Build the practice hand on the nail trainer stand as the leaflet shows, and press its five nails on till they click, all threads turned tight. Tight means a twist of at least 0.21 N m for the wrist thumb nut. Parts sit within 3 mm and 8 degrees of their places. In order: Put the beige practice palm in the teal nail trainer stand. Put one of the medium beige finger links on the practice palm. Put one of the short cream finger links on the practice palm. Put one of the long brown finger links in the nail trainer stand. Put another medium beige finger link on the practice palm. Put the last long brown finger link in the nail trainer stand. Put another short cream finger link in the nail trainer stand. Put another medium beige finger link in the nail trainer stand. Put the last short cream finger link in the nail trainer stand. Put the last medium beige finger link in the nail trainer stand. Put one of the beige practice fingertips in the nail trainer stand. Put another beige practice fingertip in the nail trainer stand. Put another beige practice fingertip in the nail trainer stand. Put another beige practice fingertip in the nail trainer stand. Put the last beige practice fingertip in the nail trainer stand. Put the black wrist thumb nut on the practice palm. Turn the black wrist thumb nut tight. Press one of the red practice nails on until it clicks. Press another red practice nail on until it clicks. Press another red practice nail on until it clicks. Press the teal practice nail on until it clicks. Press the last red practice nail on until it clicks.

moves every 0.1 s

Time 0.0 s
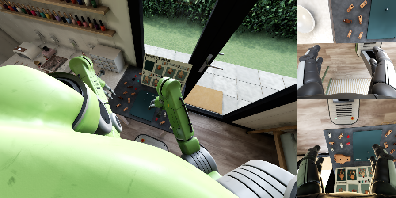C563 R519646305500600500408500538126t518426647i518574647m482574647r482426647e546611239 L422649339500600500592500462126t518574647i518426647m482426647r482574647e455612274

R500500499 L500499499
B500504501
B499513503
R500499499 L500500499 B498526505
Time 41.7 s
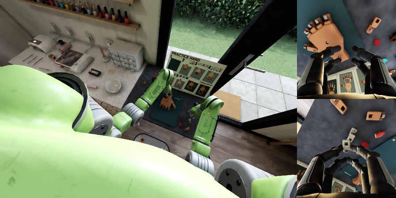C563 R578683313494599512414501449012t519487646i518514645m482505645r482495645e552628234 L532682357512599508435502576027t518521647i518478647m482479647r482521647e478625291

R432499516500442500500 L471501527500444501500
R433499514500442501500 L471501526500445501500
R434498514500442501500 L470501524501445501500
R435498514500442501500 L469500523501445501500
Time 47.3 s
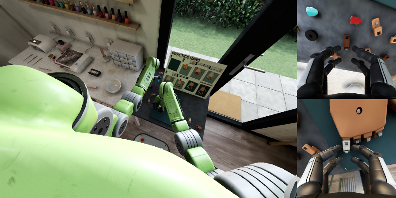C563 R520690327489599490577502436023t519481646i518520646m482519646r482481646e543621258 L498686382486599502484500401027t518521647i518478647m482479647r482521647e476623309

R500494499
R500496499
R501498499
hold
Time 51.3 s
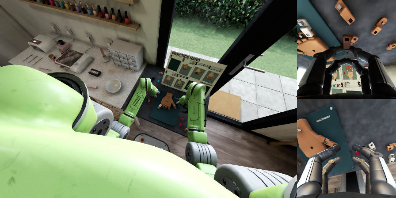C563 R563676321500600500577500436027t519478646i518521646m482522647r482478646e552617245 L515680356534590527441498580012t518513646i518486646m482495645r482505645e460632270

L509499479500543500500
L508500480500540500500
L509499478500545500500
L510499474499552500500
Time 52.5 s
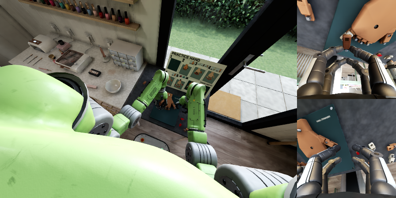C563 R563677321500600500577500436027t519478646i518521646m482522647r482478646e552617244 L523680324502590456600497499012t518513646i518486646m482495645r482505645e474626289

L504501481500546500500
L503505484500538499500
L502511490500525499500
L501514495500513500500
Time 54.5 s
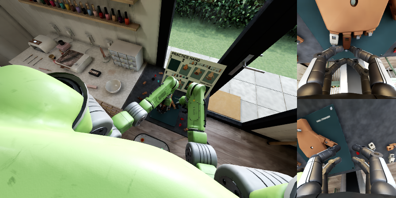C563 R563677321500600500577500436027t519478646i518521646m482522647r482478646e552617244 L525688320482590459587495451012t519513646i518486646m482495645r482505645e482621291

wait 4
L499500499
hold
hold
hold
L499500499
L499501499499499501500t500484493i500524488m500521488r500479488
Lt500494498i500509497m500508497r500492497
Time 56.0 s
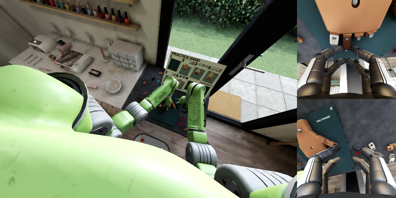C563 R563677321500600500577500436027t519478646i518521646m482522647r482478646e552617244 L524689320482589458588496452017t519516646i518483646m482493646r482507646e482621291

Lt500505500i500496500m500494500r500506500
Lt500505500i500495500m500490500r500510500
Lt500502500m500490501r500509501
Lt500499500r500506501
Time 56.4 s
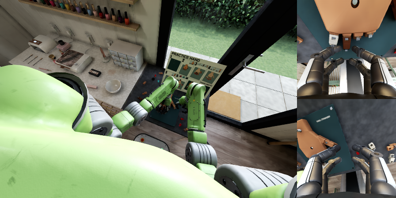C563 R563677321500600500577500436027t519478646i518521646m482522647r482478646e552617244 L524689320482589458588496452025t519520646i518480646m482485646r482516645e482621291

Li500498501r500503501
L499499499i500498501
L499498499
L499496499r500501500
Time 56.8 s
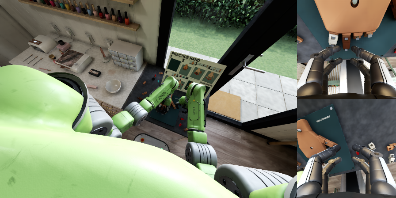C563 R563677321500600500577500436027t519478646i518521646m482522647r482478646e552617244 L524689320482589458588496452025t519519646i518478647m482482646r482518646e482621291

L500494499i500500501
Li500502500
Li500503499
Li500503499
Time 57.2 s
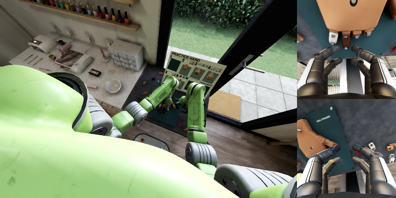C563 R563677321500600500577500436027t519478646i518521646m482522647r482478646e552617245 L525687320482589458588496452024t519519646i518479647m482482646r482519646e482621291

hold
L499497500
L496487501
L489478503
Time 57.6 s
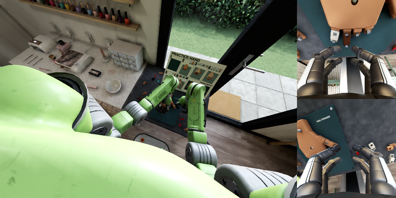C563 R563677321500600500577500436027t519478646i518521646m482522647r482478646e551617244 L524684320482589459588495452022t519519646i518481646m482481646r482519646e482620291

L473478510
L456485516
L444491522
L440494523
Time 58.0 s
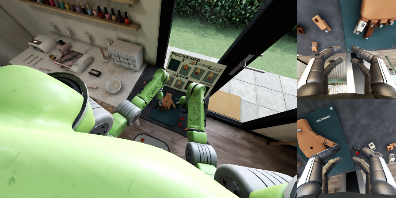C563 R563677321500600500577500436027t519478646i518521646m482522647r482478646e552617245 L506678328483589459588495452022t519519646i518481646m482481646r482519646e475614290

L445496521
L453497518
L465498513
L476499509
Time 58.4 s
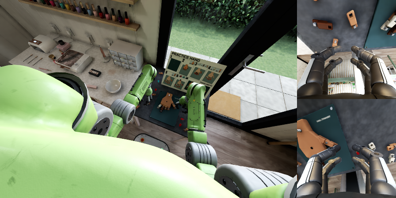C563 R563677321500600500577500436027t519478646i518521646m482522647r482478646e552617244 L489677334483589458588495452022t519519646i518481646m482481646r482519646e469610290

L487499504
hold
hold
hold
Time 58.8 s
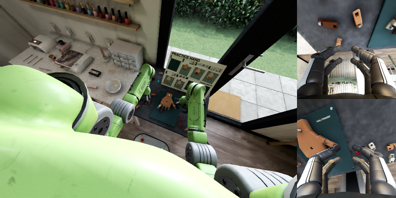C563 R563677321500600500577500436027t519478646i518521646m482522647r482478646e552617244 L486677335482589458588495452022t519519646i518481646m482481646r482519646e468609291

B496500500
B484501499
B467501497
B454502496
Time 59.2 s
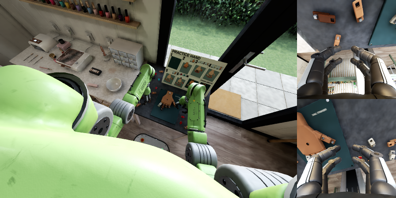C564 R562677319499600499577500436027t519478646i518521646m482522647r482478646e551617243 L486678333482589458588495452022t519519646i518481646m482481646r482519646e468609289

B450502496
B454502497
B466501498
B483501499
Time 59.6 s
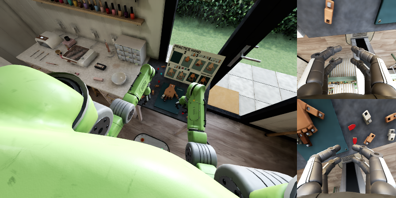C563 R564676323500600501577500436027t519478646i518521646m482522647r482478646e554618249 L487676337482590459588496452022t519519646i518481646m482481646r482519646e471610296

hold
L503503507499500500500
hold
hold
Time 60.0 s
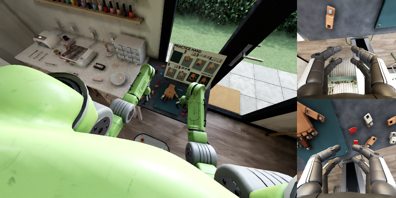C564 R563677320500600499577500436027t519478646i518521646m482522647r482478646e551617243 L486678334482589458588495452022t519519646i518481646m482481646r482519646e467609289

hold
hold
hold
L501501502
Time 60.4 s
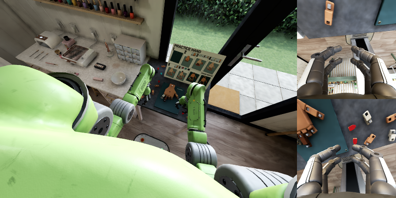C563 R563677321500600500577500436027t519478646i518521646m482522647r482478646e552617245 L487677336482589459588495452022t519519646i518481646m482481646r482519646e469609292

hold
hold
R507502492499506501500 L500499500502489500500t500503500i500498500m500497500r500502500e497500500
R514506485498514502500 L500500503503477499500e494500500
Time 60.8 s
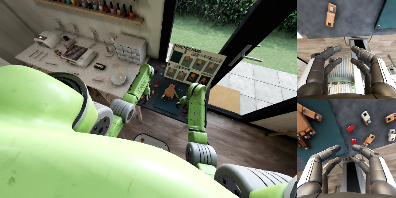C563 R565678319499600499573500432027t519478646i518521646m482522647r482478646e552617244 L487677336486590458592496461025t519520646i518480646m482480646r482520646e468609290

R522511478496521504500 L501501506505465499500
R527513477495524505500 L503502510506456500500
R528513478496523506500 L504503513507449501500
R524513480497521505500 L505503515507444502500
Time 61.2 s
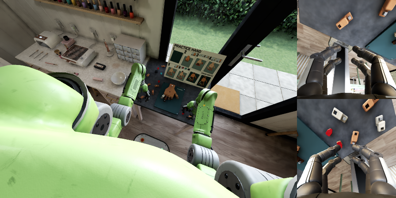C563 R575683310490599495548501412027t519478646i518521646m482522647r482478646e554619242 L489678341511593465597497523027t519522646i518479646m482479646r482521646e464616288

R517512485498515503500e502502497 L505503515507442504500e492527482
R509511491499508501500 L505502516506442505500
R504507495499503500500 L504502518504442505500
L504502520503441506500
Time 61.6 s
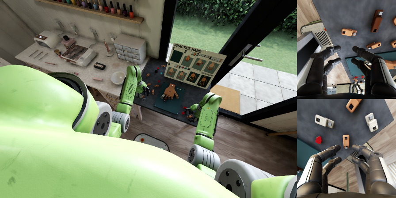C563 R579686307487599495538500407027t519478646i518521646m482522647r482478646e555620241 L491679349524596488549499587027t519522646i518479646m482478646r482521646e461625282

R500500500 L503503522501441506500
L502503523501441505500
L500503523500441505500
L498502522499441504500
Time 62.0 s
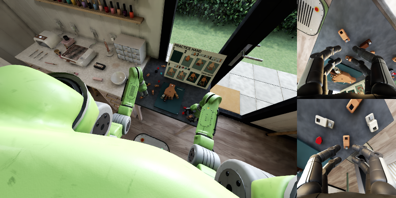C563 R579686307487599494538500408027t519478646i518521646m482522647r482478646e555620241 L492680359518598507469499595027t519522646i518479646m482478646r482521646e462631281

L496502522498441503500
L495502521498442502500
L494502520498441501500
L493502520499441501500
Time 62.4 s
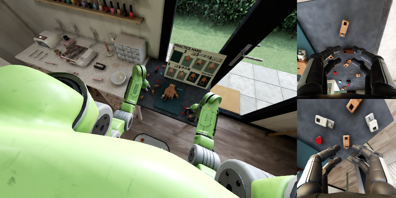C563 R579686307487599494538500408027t519478646i518521646m482522647r482478646e555620241 L489682368506599514409500541027t519522646i518479646m482478646r482521646e464633286

L492502518500441501500
L492502516500442500500
L493502514500443500500
L493502512500445500500
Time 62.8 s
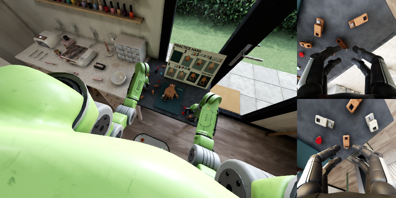C563 R579686307487599494538500408027t519478646i518521646m482522647r482478646e555620241 L486683375494599513408499461027t519522646i518479646m482478646r482521646e466632293

L494502510500451499500
L495503507500459499500
L497505504500471500500
L498507502500482500500
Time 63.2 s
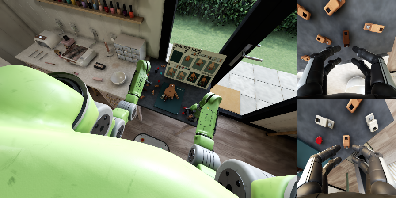C563 R579686307487599494538500408027t519478646i518521646m482522647r482478646e555620240 L484685378489599508439499421027t519522646i518479646m482478646r482521646e468631299

L499505500500491500500
L499501500
hold
hold
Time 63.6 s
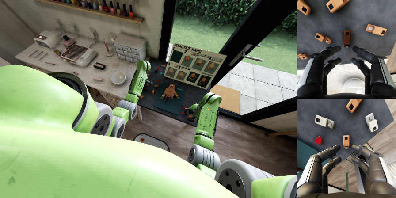C563 R579686307487599494538500408027t519478646i518521646m482522647r482478646e555620240 L484686378488599507444500417027t519522646i518479646m482478646r482521646e468631300

R499508499
R499516498501499500500t500502500i500498500m500497500r500502500
R500517498t500505500i500495500m500495500r500504500
R500512499m500495500
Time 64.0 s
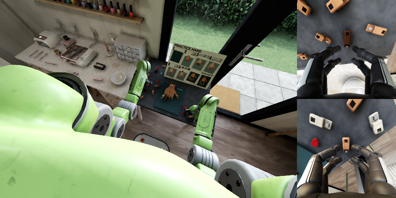C563 R579692307487599495539500408021t519482646i518519646m482519647r482480646e555621240 L484686378488599508443500418027t519522646i518479646m482478646r482521646e468631300

R500506500500500500500t500505500i500495500m500495500r500504500
Rt500505500i500495500m500495500r500504500
Rt500505500i500495500m500495500r500504500
Rt500499500i500501500m500495500r500504501
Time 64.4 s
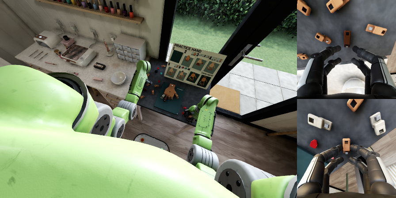C563 R579693307487599495539500408015t519485647i518516647m482513647r482485646e555622241 L484686378488599508443500418027t519522646i518479646m482478646r482521646e468631300

Rm500495500r500504501
Ri500500499m500495500r500505500
Rm500495500r500506500
Rm500495500r500506500
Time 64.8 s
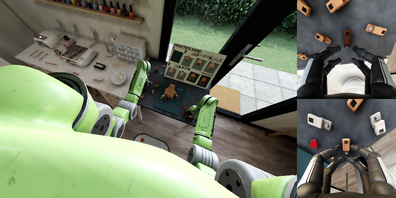C563 R579693307487599495539500408017t519483647i518517647m482507647r482491647e555622241 L484686378488599508443500418027t519522646i518479646m482478646r482521646e468631300

Rr500506500
Rt500505498i500494498m500494497r500506497
Rt500514494i500481492m500482490r500518490
Rt500522490i500471485m500472482r500528482
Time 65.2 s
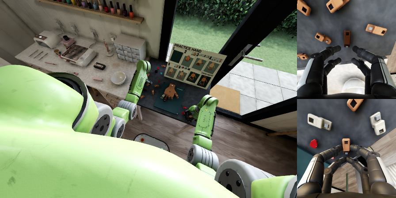C563 R579693307487599495539500408013t519486646i518515646m482505646r482494646e555622241 L484686378488599508443500418027t519522646i518479646m482478646r482521646e468631300

R500498499t500522489i500469483m500470480r500530480
R499487500500499500500
R496476503500496500500t500521490m500471481r500529482
R485475513500487500500
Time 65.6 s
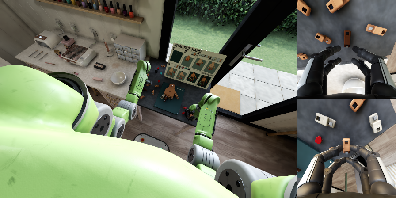C563 R577687308487599494543500410012t519487646i518515646m482504645r482494645e555620241 L484686378488599508443500418027t519522646i518479646m482478646r482521646e468631300

R473480525500476501500
R463487537500466501500
R459493543500461501500
R457497544500460501500
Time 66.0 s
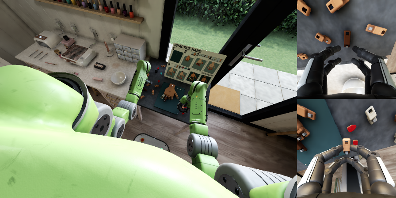C563 R563682323491599488580500440012t519487646i518515646m482504645r482494645e554616253 L484686378488599508443500418027t519522646i518479646m482478646r482521646e468631300

R459498542500462501500
R465500537501467501500
R472504530501473501500
R483510518501483501500
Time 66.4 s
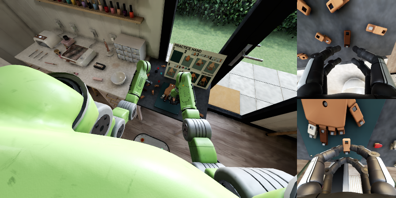C563 R550683338496599484598500480012t519487646i518515646m482504645r482494645e551612269 L484686378488599508443500418027t519522646i518479646m482478646r482521646e469631299

R493513508501492501500
R499510501
hold
R501501498501500500500
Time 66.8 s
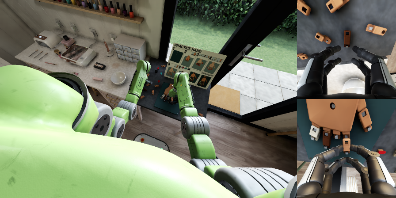C563 R548687339496599485599501484012t519487646i518515646m482504645r482494645e550613272 L484686378488599508443500418027t519522646i518479646m482478646r482521646e468631299

R500500499501500500500
hold
hold
hold
R501502500
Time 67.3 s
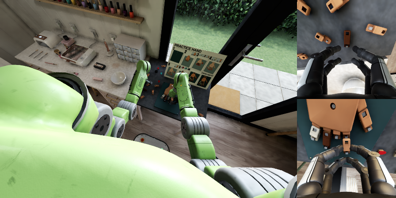C563 R548687339496599485599501484012t519487646i518515646m482504645r482494645e550613272 L484686378488599508443500418027t519522646i518479646m482478646r482521646e468631300

R501504501
R501504501
R501503500
R501502500
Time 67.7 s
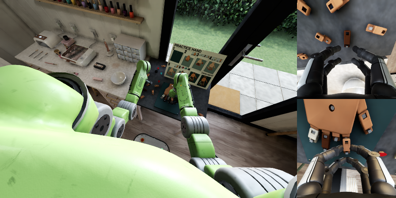C563 R549689340496599485599501484012t519487646i518515646m482504645r482494645e550613273 L484686378488599508443500418027t519522646i518479646m482478646r482521646e468631299

R500501501
hold
R499500500
R500501499
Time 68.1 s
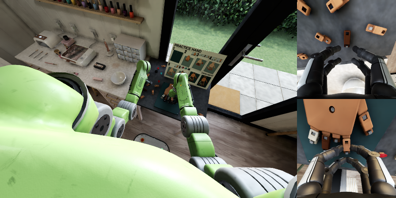C563 R549689340496599485599501484012t519487646i518515646m482504645r482494645e550613273 L484686378488599508443500418027t519522646i518479646m482478646r482521646e468631300

hold
hold
hold
R501501498
hold
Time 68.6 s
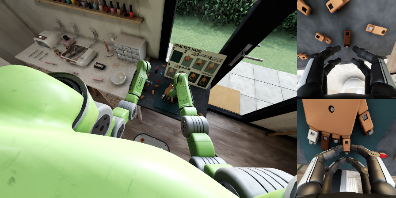C563 R549690340496599485599501484012t519487646i518515646m482504645r482494645e550614273 L484686378488599508443500418027t519522646i518479646m482478646r482521646e468631300

R501502498500499501500
R501501499t500516493i500476489m500477487r500522487
Rt500505498i500491497m500492496r500508496
Rt500499500i500501500m500501500r500499500
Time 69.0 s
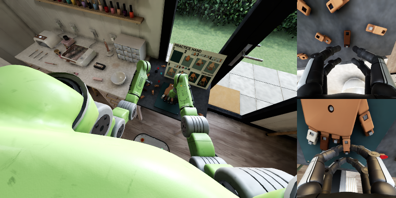C563 R549690340496599485599502484014t519485646i518515646m482505646r482493646e550614273 L484686378488599508443500418027t519522646i518479646m482478646r482521646e468631300

Rt500499500i500501500m500501500r500499500
Rt500499500i500502500m500501500r500499500
Rt500498500i500502500m500502500r500499500
Rt500495500i500505500m500506500r500494500
Rt500495500i500505500m500511500r500490500
Rt500498500i500503500m500510500
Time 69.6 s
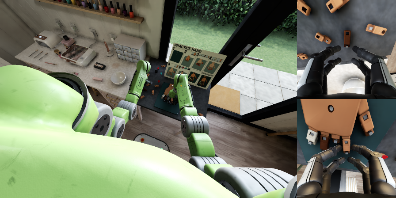C563 R549690340496599485599502484024t519480646i518520646m482512646r482487646e550614273 L484686378488599508443500418027t519522646i518479646m482478646r482521646e468631300

Rt500501500i500499500
Rm500504500r500497500
R500499499
R500498499
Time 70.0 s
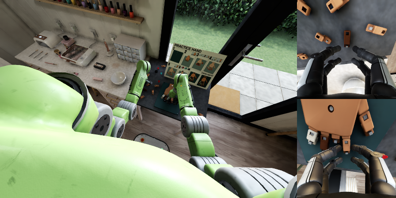C563 R549690340496599485599502484023t519481646i518520646m482519646r482481646e550614273 L484686378488599508443500418027t519522646i518479646m482478646r482521646e468631300

R500495499
R500494499
R500495499
hold
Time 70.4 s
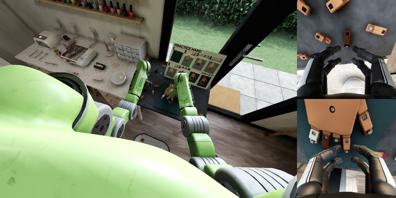C563 R549689340495599485599502484023t519481646i518520646m482519646r482481646e550613273 L484686378488599508443500418027t519522646i518479646m482478646r482521646e468631300

hold
hold
R503489498 L500507498
R508479495 L501514498t500498500i500502500m500502500r500498500
R521480490500498499500 L501515497t500496500i500505500m500504500r500495500
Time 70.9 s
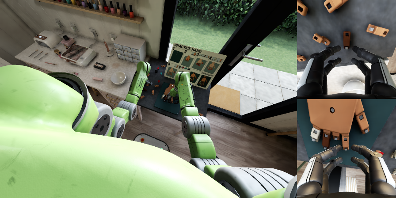C564 R550685339496599486599502484022t519481646i518520646m482519646r482481646e551612272 L484689378488599507443499418027t519521646i518479646m482479646r482521646e468632299

R536489483500497499500t500497500i500502500m500502500r500497500 L501511498
R548497478500496499500 L500505499t500496500i500505500m500504500r500495500
R555501475500495499500 Lt500496500i500505500m500504500r500495500
R556503474500494499500 L500499499t500496500i500505500m500504500r500495500
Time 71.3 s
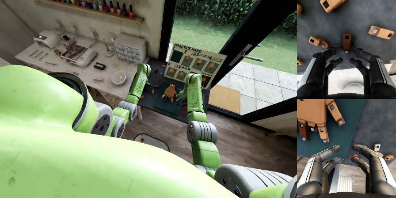C563 R568682332497599486599501490027t519478646i518521646m482521646r482478646e556612265 L484692378488599507443499418016t519517646i518484647m482483646r482515646e468633299

R553503475500495499500 Lt500501500i500500499m500504500r500495500
R545503479500496499500 Li500500499m500504500r500495500
R536504483500497499500 Lm500504500r500495500
R525506488500497499500 Lm500504500r500495500
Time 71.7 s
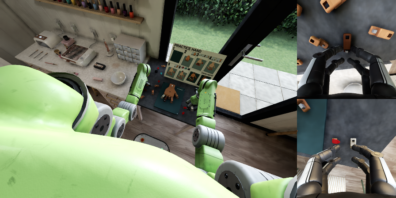C563 R587684323499599487600501496027t519478646i518521646m482521646r482478646e561612260 L484692378488599508443500418017t519518646i518484646m482488646r482509647e468633299

R514508492 Li500499500m500504500r500495500
R506505497 Lm500504500
Lm500504500
R500499499 Lm500505500
